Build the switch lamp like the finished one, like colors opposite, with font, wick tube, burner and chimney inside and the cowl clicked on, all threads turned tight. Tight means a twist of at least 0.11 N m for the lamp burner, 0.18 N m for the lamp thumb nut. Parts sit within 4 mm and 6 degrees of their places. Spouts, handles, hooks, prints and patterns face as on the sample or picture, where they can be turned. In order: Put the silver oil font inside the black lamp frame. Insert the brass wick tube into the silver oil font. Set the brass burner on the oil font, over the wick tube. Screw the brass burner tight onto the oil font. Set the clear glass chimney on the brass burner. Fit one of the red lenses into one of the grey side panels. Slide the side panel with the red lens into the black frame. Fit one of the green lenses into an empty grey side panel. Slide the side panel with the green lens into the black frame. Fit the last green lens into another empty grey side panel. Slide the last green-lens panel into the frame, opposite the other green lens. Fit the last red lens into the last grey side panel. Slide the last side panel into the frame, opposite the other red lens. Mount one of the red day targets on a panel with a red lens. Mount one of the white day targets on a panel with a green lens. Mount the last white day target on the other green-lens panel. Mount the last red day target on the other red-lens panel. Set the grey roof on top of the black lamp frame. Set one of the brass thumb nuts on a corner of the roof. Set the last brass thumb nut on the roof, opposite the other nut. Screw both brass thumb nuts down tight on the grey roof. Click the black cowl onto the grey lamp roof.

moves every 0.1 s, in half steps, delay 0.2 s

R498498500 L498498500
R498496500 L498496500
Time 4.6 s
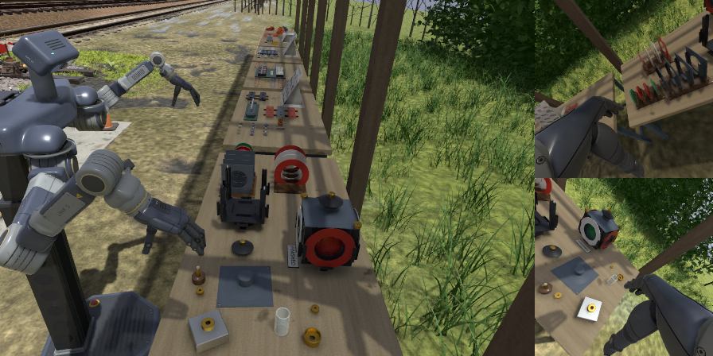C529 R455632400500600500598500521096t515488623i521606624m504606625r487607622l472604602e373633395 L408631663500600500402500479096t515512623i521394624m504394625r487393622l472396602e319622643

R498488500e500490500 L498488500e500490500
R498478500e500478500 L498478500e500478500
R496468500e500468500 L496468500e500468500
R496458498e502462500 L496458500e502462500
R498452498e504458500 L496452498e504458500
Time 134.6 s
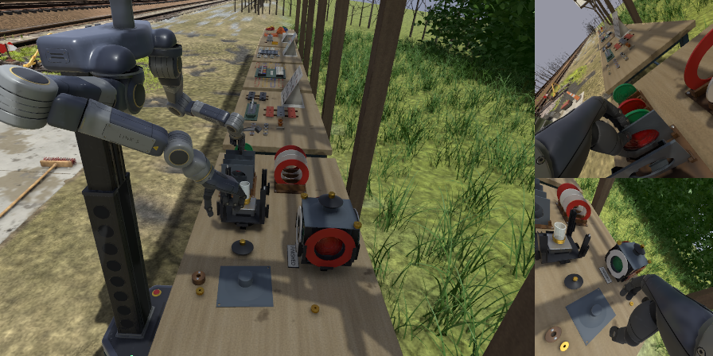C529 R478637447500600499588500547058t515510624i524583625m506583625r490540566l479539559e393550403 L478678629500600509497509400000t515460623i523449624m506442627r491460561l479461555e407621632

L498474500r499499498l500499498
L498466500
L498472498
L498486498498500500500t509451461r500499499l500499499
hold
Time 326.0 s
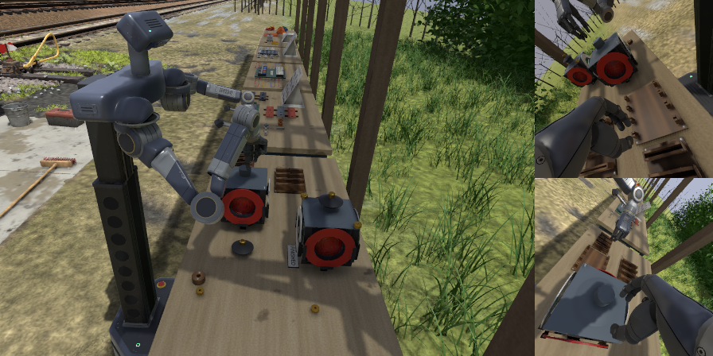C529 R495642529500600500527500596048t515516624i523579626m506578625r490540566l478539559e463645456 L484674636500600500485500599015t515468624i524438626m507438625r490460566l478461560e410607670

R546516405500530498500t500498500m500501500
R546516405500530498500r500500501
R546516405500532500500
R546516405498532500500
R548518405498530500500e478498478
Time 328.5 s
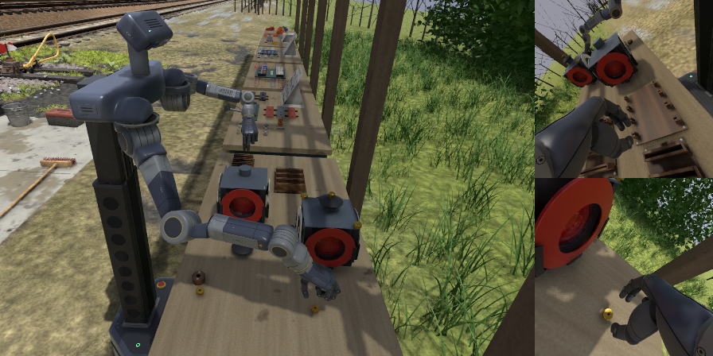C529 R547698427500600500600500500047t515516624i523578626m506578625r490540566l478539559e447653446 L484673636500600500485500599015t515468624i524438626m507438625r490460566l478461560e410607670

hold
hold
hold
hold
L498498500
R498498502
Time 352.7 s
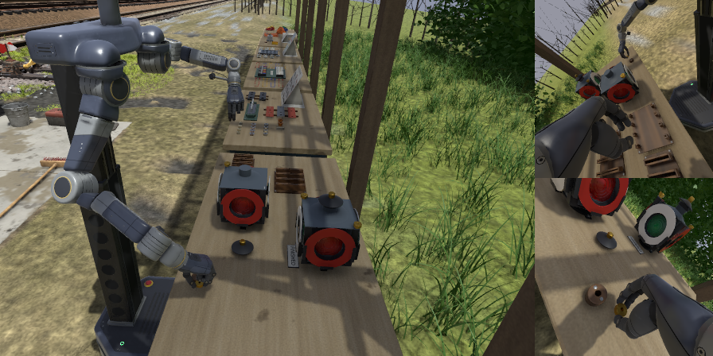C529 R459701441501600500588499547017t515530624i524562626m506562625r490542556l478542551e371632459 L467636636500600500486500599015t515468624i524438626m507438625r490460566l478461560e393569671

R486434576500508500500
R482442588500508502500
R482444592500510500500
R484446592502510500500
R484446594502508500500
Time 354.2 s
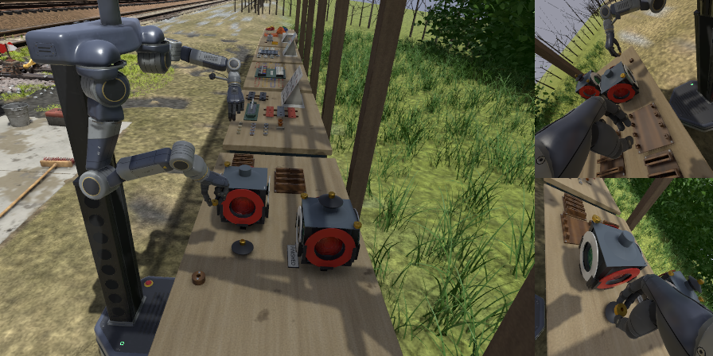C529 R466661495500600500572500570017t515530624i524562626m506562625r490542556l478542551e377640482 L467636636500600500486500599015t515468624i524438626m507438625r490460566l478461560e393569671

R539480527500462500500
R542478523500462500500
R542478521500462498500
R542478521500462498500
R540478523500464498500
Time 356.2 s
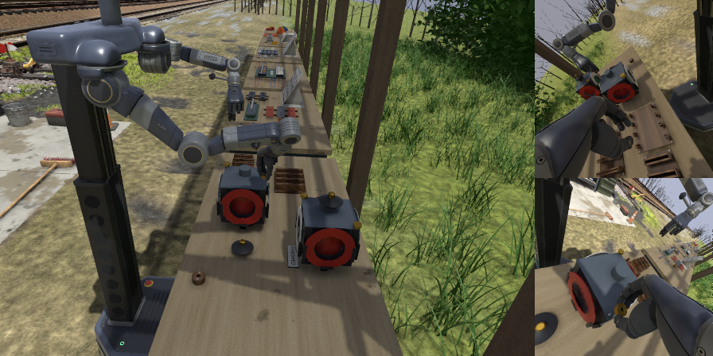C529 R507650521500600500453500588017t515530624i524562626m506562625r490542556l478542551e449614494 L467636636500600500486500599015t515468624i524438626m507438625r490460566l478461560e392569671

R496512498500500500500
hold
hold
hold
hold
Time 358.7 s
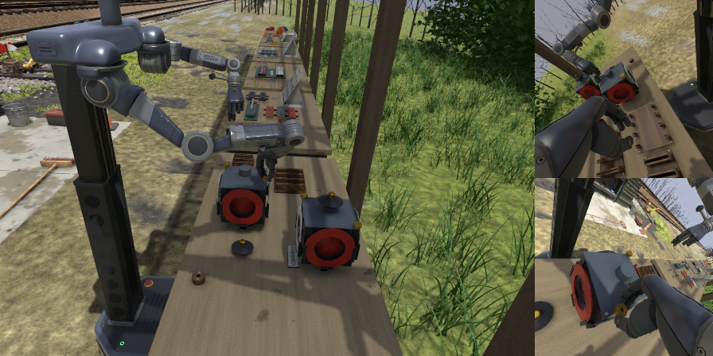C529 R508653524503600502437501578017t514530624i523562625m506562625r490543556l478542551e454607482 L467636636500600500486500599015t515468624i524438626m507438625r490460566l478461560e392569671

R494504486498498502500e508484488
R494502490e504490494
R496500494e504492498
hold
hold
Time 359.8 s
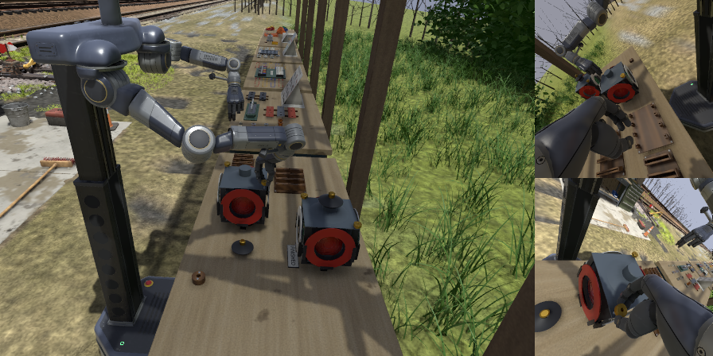C529 R507656521500600500435500576017t514530624i523562625m506562625r490543556l478542551e456603477 L467636636500600500486500599015t515468624i524438626m507438625r490460566l478461560e392569671

R496510498
R496508498
hold
Rt503525491m500490496
hold
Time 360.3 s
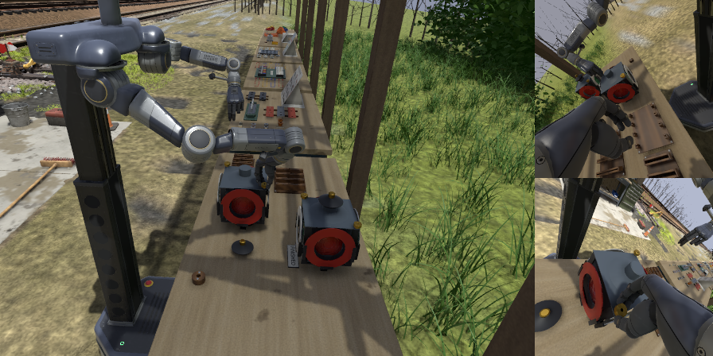C529 R507658521500600500435500576017t514529624i523562625m506561625r490543556l478542551e456603478 L467636636500600500486500599015t515468624i524438626m507438625r490460566l478461560e392569671

hold
R498500498500542500500
R498500500500584500500
R498500498502600500500
R498500498502602500500
R498500500500602500500e419566472
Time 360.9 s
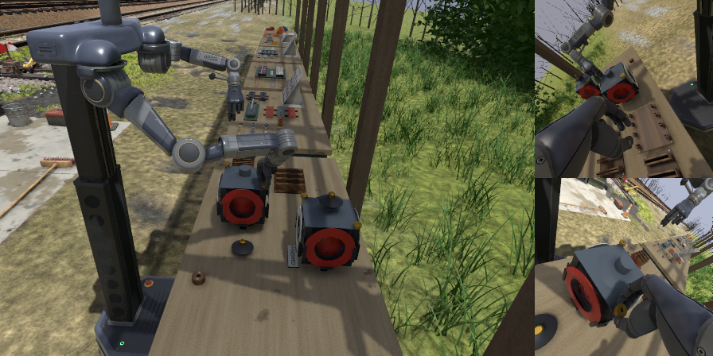C529 R507658521500600500469500595017t514529624i523562625m506561625r490543556l478542551e450610472 L467636636500600500486500599015t515468624i524438626m507438625r490460566l478461560e393569671

R498500500500602500500
R498500500502602500500
R498500500502600500500
R498500500500600500500
R498500500500600500500
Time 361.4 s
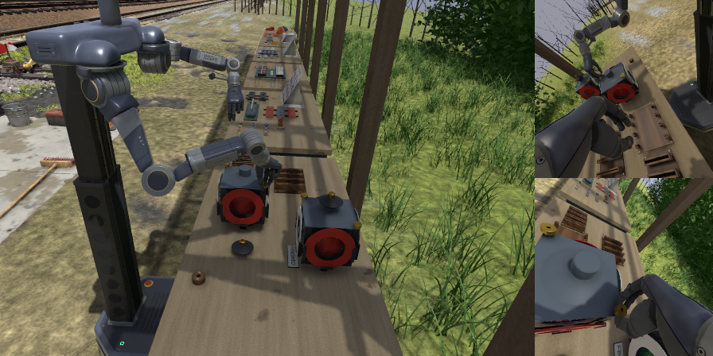C529 R507658521500600501559500580017t514529624i523561625m506561625r490543556l478542551e428628466 L467636636500600500486500599015t515468624i524438626m507438625r490460566l478461560e393569671

R498500500500602500500
R498500500500602500500
R498500500500600500500
R498500500500600502500e543486539
R498500500500602502500
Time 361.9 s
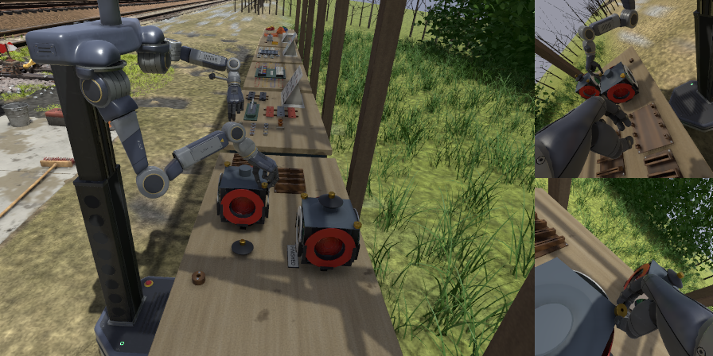C529 R507658521500600501600500500017t513529624i523561625m506561625r490543556l478542551e420635477 L467636636500600500486500599015t515468624i524438626m507438625r490460566l478461560e393569671

R498500500498602502500
R498500500498600502500t506525490
R498500500500594500500
R496500500500560500500
hold
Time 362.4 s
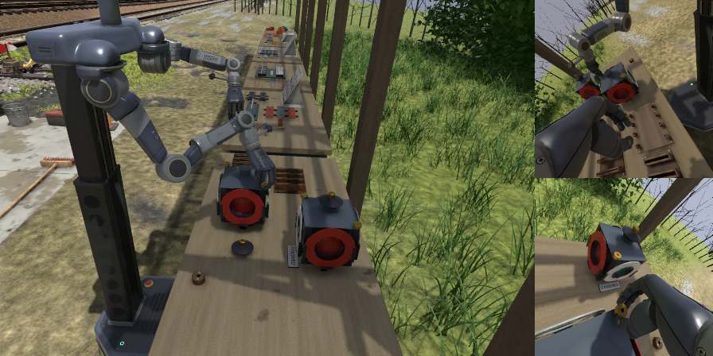C529 R507658521501600501559500420017t513530624i523561625m506562625r490543556l478542551e433629490 L467636636500600500486500599015t515468624i524438626m507438625r490460566l478461560e393569671

hold
R498498500500500502500
hold
hold
hold
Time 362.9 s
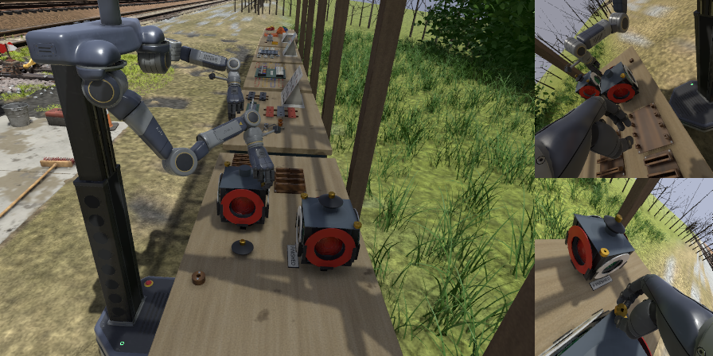C529 R507658521501600500544500410017t514530624i523561625m506562625r490543556l478542551e437626495 L467636636500600500486500599015t515468624i524438626m507438625r490460566l478461560e393569671

Le498532498
Le494566494
Le494578490
Le496576486
Le504578480
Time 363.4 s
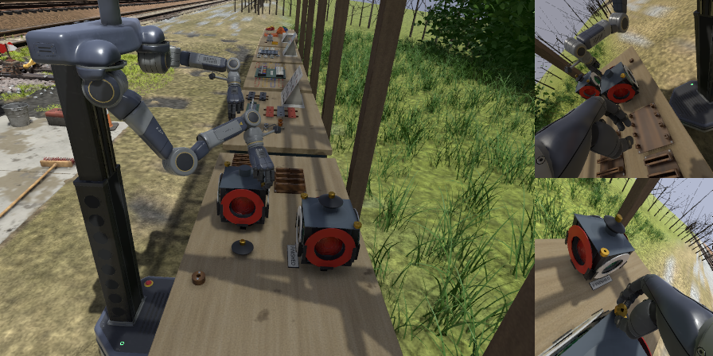C529 R507658521500600500544500410017t514530624i523561625m506562625r490543556l478542551e437626495 L467636636500600500486500599015t515468624i524438626m507438625r490460566l478461560e391576670

Le508576476
Le513572474
Le517566472
Le512544478
hold
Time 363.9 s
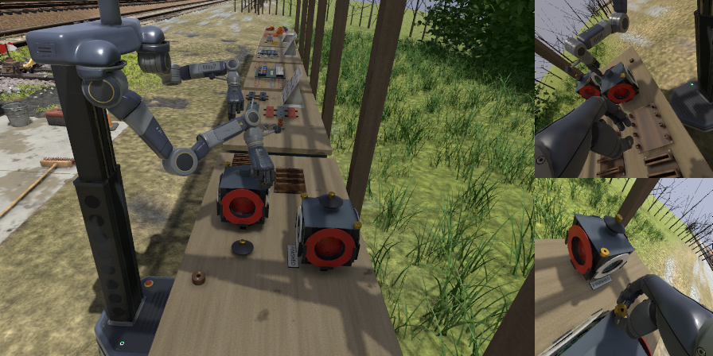C529 R507658521500600500544500410017t514530624i523561625m506562625r490543556l478542551e437626495 L467636636500600500486500599015t515468624i524438626m507438625r490460566l478461560e392597665

hold
hold
L498500482500492500500t500508500i500492500m500492500
L499502462500484500500t500509500i500491500m500491500
L499504444500474500500
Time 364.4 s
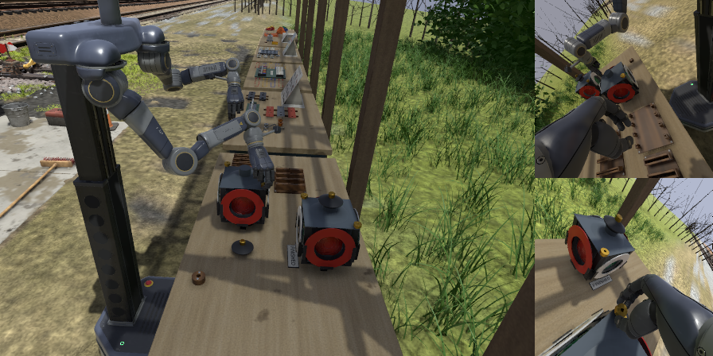C529 R507658521500600500544500410017t514530624i523561625m506562625r490543556l478542551e437626495 L467636636500600500485500599016t515469624i524438626m507438625r490460566l478461560e393602662

L499506432500468500500
Rt506525491 L497508426500466500500e480530480
L498508422500464500500e482528480
L500508422500462498500e486530478
L500508422500464498500
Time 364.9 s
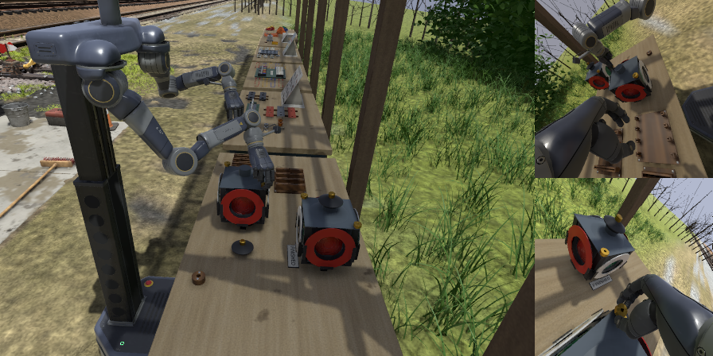C529 R507658521500600500544500410017t514530624i523561625m506562625r490543556l478542551e437626495 L467638620500600500460500591033t515477624i524429626m507429625r490460566l478461560e389609657

L500508422500464500500
L500508422500462500500
L500508422500462500500
L500508422500464500500
L500508422500464500500
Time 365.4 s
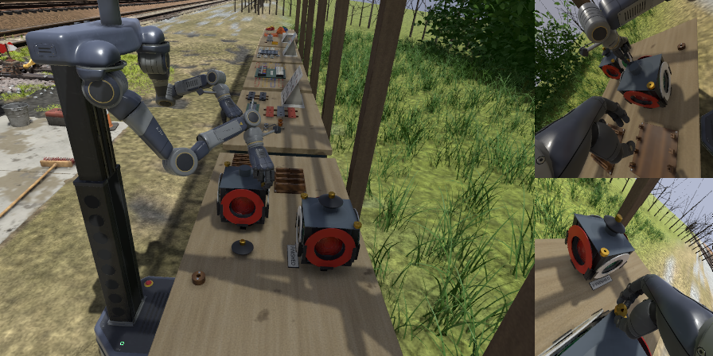C529 R507658521500600500544500410017t514530624i523562625m506562625r490543556l478542551e437626495 L468641598500600501430499572033t515477624i524429626m507429625r490460566l478461560e387618651

L500508424500464498500
L500508424500462498500
L500508424500462500500
L500508424500464500500
L499510428500466498500
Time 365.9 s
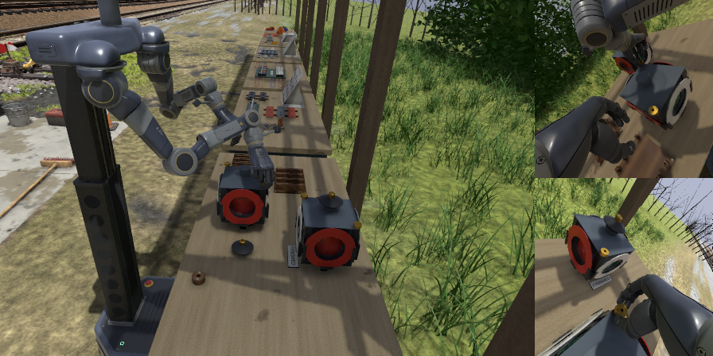C529 R507658521500600500544500410017t514530624i523562625m506562625r490543556l478542551e437626495 L468643577500600500410500544033t515477624i524429626m507429625r490460566l478461560e396628640

L499522440500470498500
R498500502 L499534456500476500500
L500540476500486500500
L500540492
L498526500
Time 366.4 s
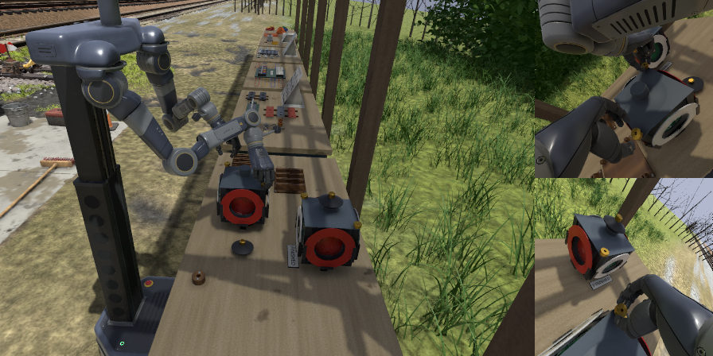C529 R507658521500600500544500410017t515530624i523562625m506561625r490543556l478542551e437626495 L468649561500600500402500519033t515477624i524429626m507429625r490460566l478461560e403637622

L498508502
hold
hold
hold
hold
L498500504
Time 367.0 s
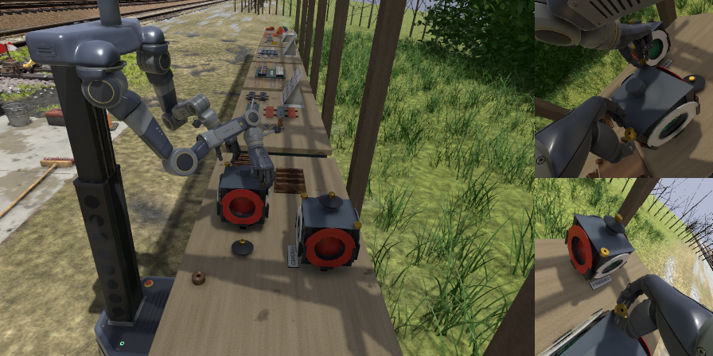C529 R507658521500600500544500410017t515530624i523562625m506561625r490543556l478542551e437626495 L468654561500600500402500518033t515477624i524429626m507429625r490460566l478461560e402636624

hold
hold
hold
L498508502
L498516502
L498520502500498500500
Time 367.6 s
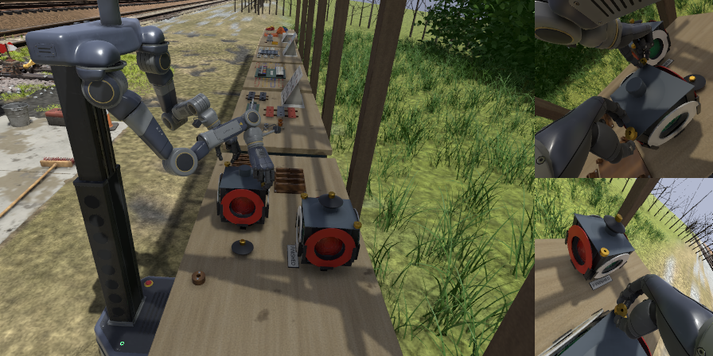C529 R507658521500600500544500410017t515530624i523562625m506561625r490543556l478542551e437626495 L469654561500600500402500518033t515477624i524429626m507429625r490460566l478461560e402636625

L498520502
hold
hold
hold
hold
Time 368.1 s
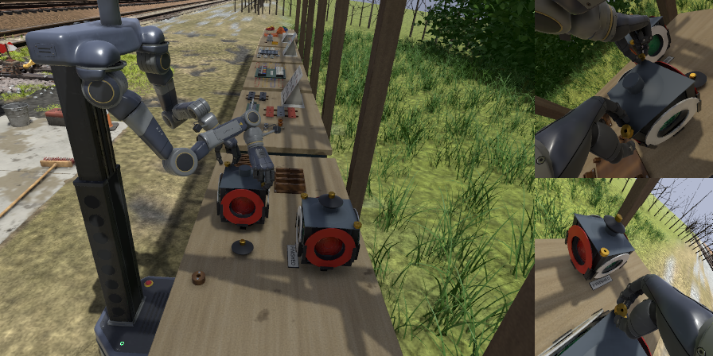C529 R507658521500600500544500410017t515530624i523562625m506561625r490543556l478542551e437626495 L468658561500600500402500517033t515477624i524429626m507429625r490460566l478461560e402635628

Rt503519494i498489496m500492497 Lt500495500i500505500m500504500
Rt501507498i499496499m500497499 Lt500488500i500512500m500512500
Rt500499500i500501500m500501500 Lt501493499i499503499m499503499l500500499
R498498500t500498500i500502500m500502500 Lt500498500i500502500m500502500
Rt501497500i500503500m500503500 Lt501495499i499505499m500504499
R498500500t501496500i500504500m500504500 L496500502t501487497i499511498m500509498r500500498l501500498
Rt501495500i500506500m500507500r500498503l501498504 Lt501484495i498511497m499509497r500500497l501500497
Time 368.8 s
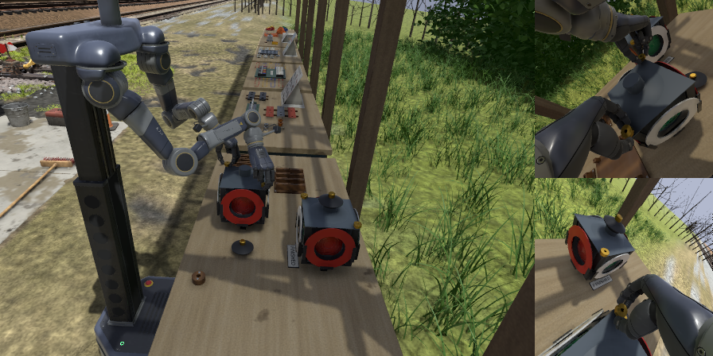C529 R507658521500600500544500410021t514528624i524563626m506564626r490543556l478542551e437626495 L469658561500600500402500517022t515471624i524434625m506434625r490460566l478461559e402635627

Rt500498501r500497504l500499503 L496500500t501484494i498511496m499509496
Rm501503500r500498506l501498506 Lt502482494i498512496m499510496r500500497l501500498
Lt502480493i498513496r500500497l501499498
R496498500500494500500l500500503 Lt502479493i498513496m500511496l500499498
R496498500500458500500r500500502l500500502e481514466 Lr500500497l500500498
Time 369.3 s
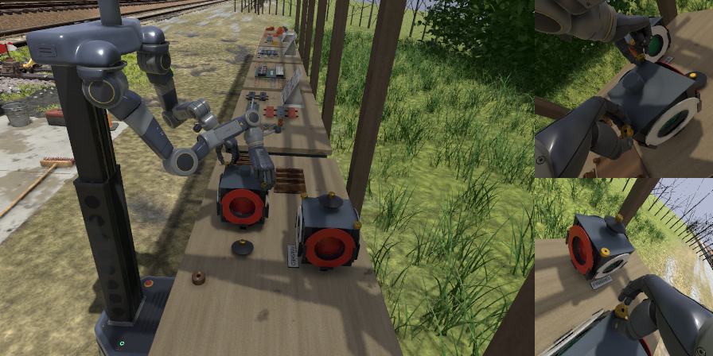C529 R507659521500600500544500410032t515523625i523570626m506571626r490540560l478540554e437626495 L469658561500600500402500517017t515469624i524436626m506437625r490460562l479461556e402635628

R494500498500420500500r500500502 L496498500500508500500l500500498
R492500498500402500500r500500502 L496500500500546500500r500499497l500499498
R494498498500400500500r500500502l501500501 L496500500500586500500e532440593
R496498500500402498500l501500501 L496500502500604500500
R498500500500406498500 L496502502500604502500m499511495r500499499l500499498
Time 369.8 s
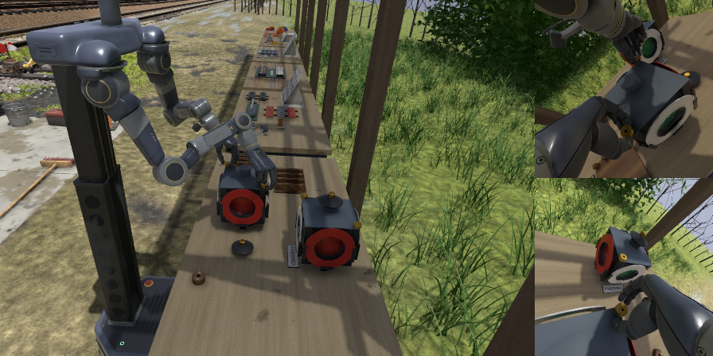C529 R507659521500600500582501442032t515524625i523570626m507571626r490540564l478539558e429632486 L469658561500600500405500531017t515469624i525437626m506437625r490460558l479460553e403632633

R498498500500408498500e473504459 L496500502498602502500e579406562
R498498498500408500500 L496500502498600502500
R498498496500406500500 L498500502500600500500r500499499
R498498496500404500500 L498500502500604500500
R498500498500402500500 L498500502498608500500
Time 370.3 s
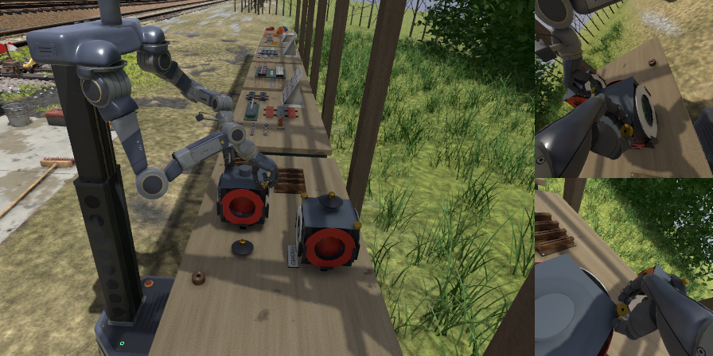C529 R507659521500600500596500527032t515524625i523570626m507571626r490540566l479539559e419635474 L469658562500600500470499595017t515468624i525436626m505437625r490458557l478458551e421609652

R498500500500400500500 L498500500498610500500
R498498500500398500500 L498500500500610500500
R498498500500398500500 L496500500500610502500e590468422
R498498500500398500500 L496498500500610500500
R498496500500398500500 L496498500500610500500e572464411
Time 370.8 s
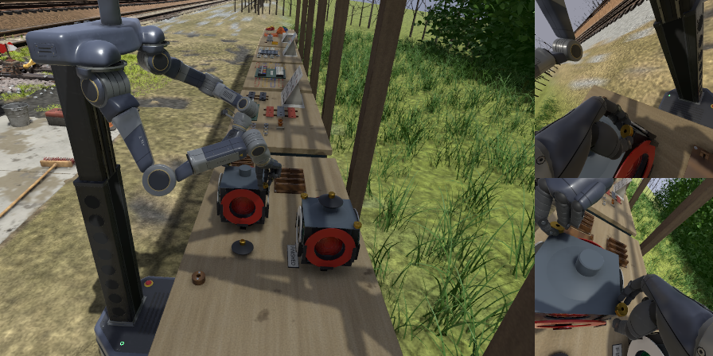C529 R507659521501600500537500593032t515524625i523570626m507571626r490540566l479539559e431625465 L469658562501600500564500577017t515468624i524437626m505437625r490458556l478458550e444601641

R498496502502398500500 L496500500500610500500
R498496502500398500500 L496500500500610500500e550468413
R496496504500422500500 L496498502500586500500
R496496502500462500500 L496498502500542500500
hold
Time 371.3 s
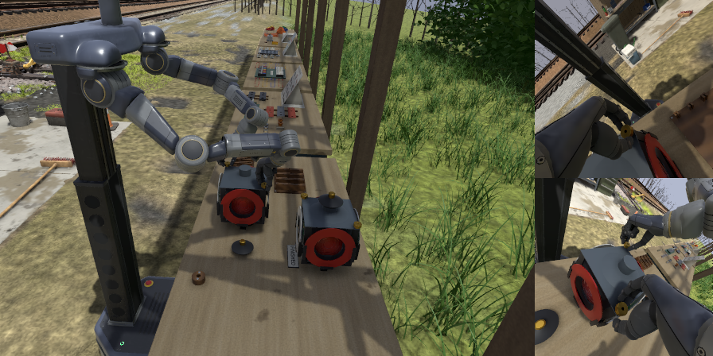C529 R507659520500600500445500584032t515524625i523570626m507571626r490540566l479539559e453606475 L469658561500600500599500484017t515469624i524437626m505437625r490458556l478458550e462592619

hold
hold
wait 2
R496500502
hold
hold
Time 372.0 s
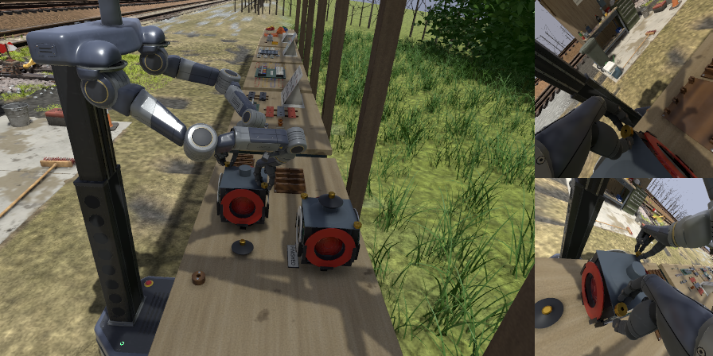C529 R507659521500600501432500573032t515524625i523570626m507571626r490540566l479539559e457602479 L469658561500600500594500466017t515469624i524437626m505438625r490458556l478458550e464590615

hold
Rt500507500i500491500m500491500 Lt501489497i499506498m501505498
Ri500489500m500488500 Lt499500500i500501500m500501500
Rt500507500i500494500m500494500 Lt500501500i500498500m500499500
Rt500502499i500497499m500498499 L498498502t500502500i500497500m499497500
R498500500t501511497i499494498m499495497r500500499 Lt500502500i500496500m500496500
Rt502520494i498490497m499491496r500500497l500500497 Lt501504500i500494500m500494500r500501502l500501501
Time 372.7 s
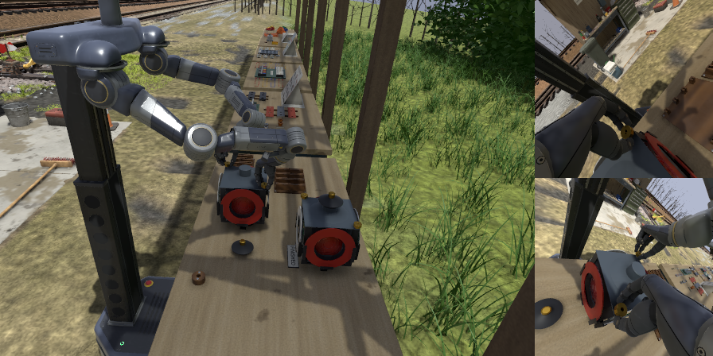C529 R507659521500600501432500573021t515528625i524564626m507564627r490540566l479539559e457602479 L469658561500600500594500466020t514472625i525437626m505437625r490458556l478458550e463590615

Rt503525491i498487496m499488495 Lt501504500m501496500r500503503l501502505
R496498500r500500497l501500497 Li499497500m501497500r500501506l500502504
Ri498486495r500500497l501501498 Lt500501500r500501504l501502504
Rt502516495i498489497m500492497l501501498 Lr500500503l500501504
Rr500500497l500500498 L498498500500476498500r500500502
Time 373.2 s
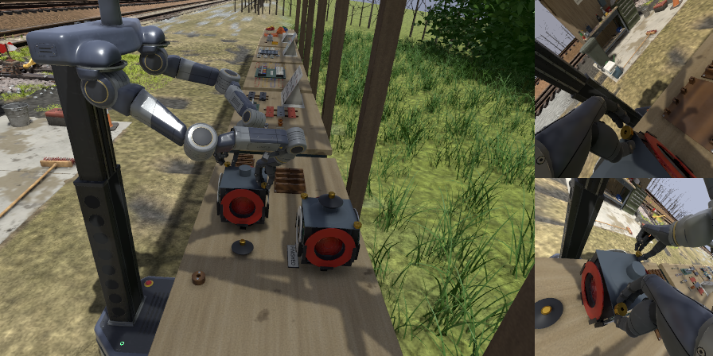C529 R507659521500600500432500573017t515531624i524564626m506562625r490540563l479539556e457602479 L469658561500600500594500466031t515476625i524430626m506431625r490460559l478460554e463590615

Ri498490497l500500498 L498500500500432498500r500500502l500499503e479516544
R496498500500522500500r500501497l500500498 L498500502500400500500r500500502l501500502
R496500500500562500500 L498500504500390502500r500500502e450532579
R494498500500592500500r500501498l500501498 L496498502500390500500r500500502
R494498498500602500500t503518494i498489496r500501498e421574442 L494498500500392500500e428530583
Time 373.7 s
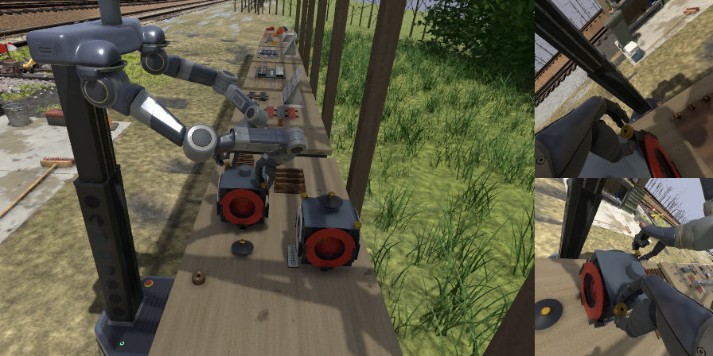C529 R507659521500600501437499577018t514530624i524563626m506562625r490540559l479540553e456603478 L469658561500600500600500510032t515477625i524430626m506430625r490460564l479461559e459594624

R494500498500602500500t504521493i498489496m500492497 L494498500500392500500
R494500500500602500500t505523492i497487496m500491496r500501499l500501499 L496500500500390500500e415528568
R494498502500600500500t506524492m500490496r499502499 L496498500500392500500
R494498502500598500500 L496498502500394500500
R494500502500596500500 L496500500500396500500
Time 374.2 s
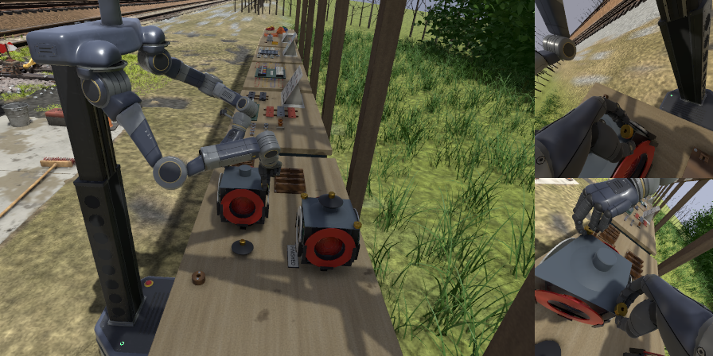C529 R507659521500600500522500597017t512530624i524563625m506562625r490542556l478541551e435622465 L469658562500600500543500591032t515477625i524430626m506430625r490460566l479461559e439602646

R494500502500592500500 L494500498500400500500
R494500504500590500500 L494498498500404500500
R494500504500588500500 L498498498500406498500
R494500504500588500500t507523492i498486495m500489495 L500500498500404498500
R496500504498592502500e523496534 L500500500502398500500
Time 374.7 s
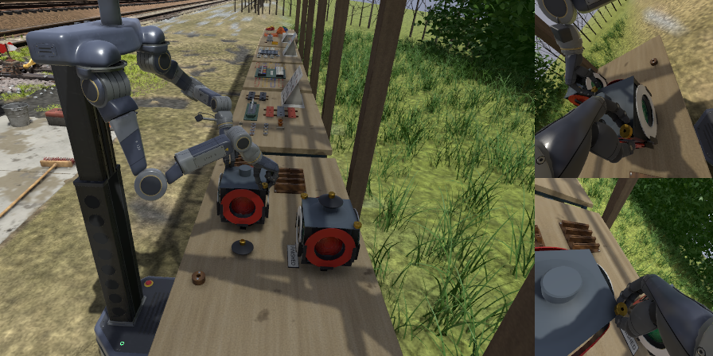C529 R507659521500600501590500544017t513531624i524563626m506562625r489543556l478542551e420634471 L468658562499600500451499587032t515477625i524430626m506430625r490460566l479461559e418611652

R496500506498598502500 L500498500502396500500
R496500506498602500500 L498500502502426500500
R498500506498602500500 L496502502502468500500
R498500506498602502500
R500498506500598502500e567458563
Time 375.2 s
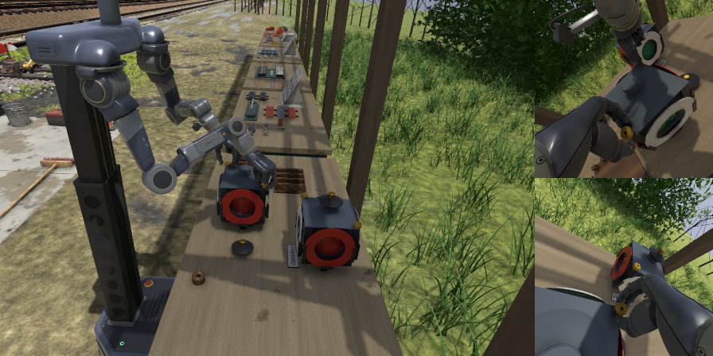C529 R506659521500600501591500458017t514531624i525563626m507562625r489543556l478542551e425633482 L469658561500600499402501520032t515477625i524430626m506430625r490460566l479461559e404632631

R498498506498568500500
R498498506498528500500
hold
hold
Rt506520494i497487496m499492497 Lt500497500i500503500m500502500
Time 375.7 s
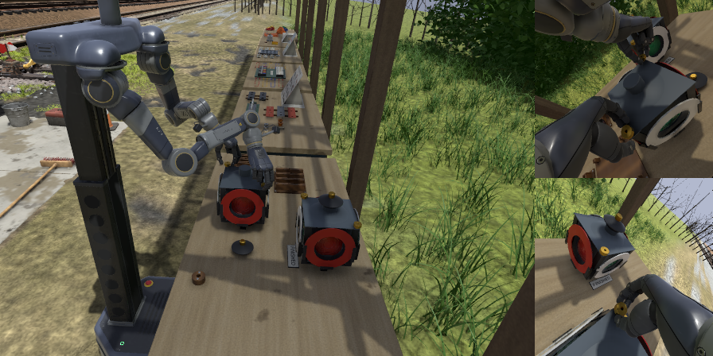C529 R506659521501600500544500410017t514531624i525563626m507562625r489543556l478542551e437626494 L469658561500600500401500517032t515477625i524430626m506430625r490460566l479461559e404633630

Rt502508498i499495499m500496499 Lt500489500i500511500m500511500
R500498504t500499500i500501500m500501500 Lt500495499i500503499m500502499
Rt500498500i500502500m501502500 Lt500498500i500503500m500501500
Rt500497500i500503500m500503500 Lt501494498i499505499m500503499
Rt500496500i500503500m500503500 Lt502485496i499510498m500508498r500499498l500500498
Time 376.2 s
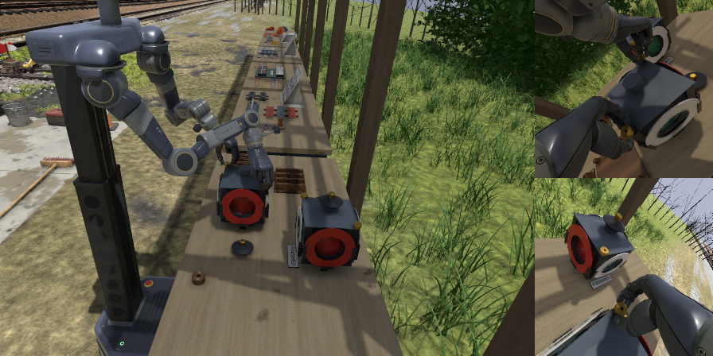C529 R506659521501600500544500410019t514530625i525565626m506563626r489543556l478542551e437626494 L469658561500600500402500517021t515471625i524435626m506435626r490460566l479461559e404633630

Rt500495499i500505499m500505499r500498504l500499503 Lt502481495i499511497m500510497r500500497
Rt501496500i499503499m500505499r500499503 Lt501484495m500507497l501500497
Rt501498500r500498507l501498506 Lr500500497
Rm500501500r500500504l501499503 Lt502484495m499507497r500500497l501499497
R496498500500498500500r500500504l500500503 Lm499508497
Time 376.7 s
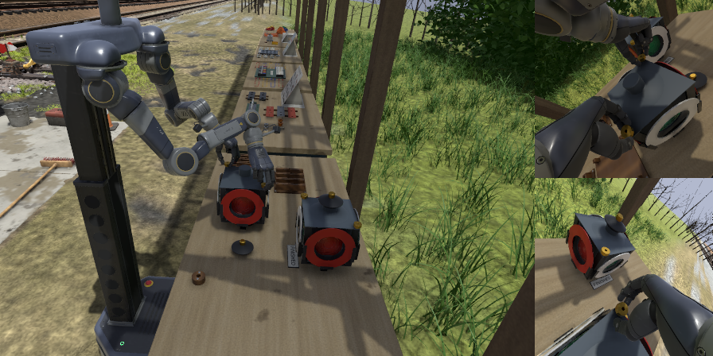C529 R507659522500600500544500410031t514524624i525570625m507570625r490542558l478541553e438626494 L469658561500600500402500517018t515470624i525437626m507436625r490460563l479461557e404633630

R498498498500466500500r500500502l500500502 Lt502483495i498510497r500500497l500500498
R498498498500426500500r500500502 L498498500500504500500l500500498
R496498496500404500500r500500502 L498500500500538500500t502482494r499499497l500500498e507476540
R494500498500398500500l501500501 L496502500500580500500l500499498
R496500500500402498500r500499501e445524447 L496500502500600500500t501479493i498511496m500509497
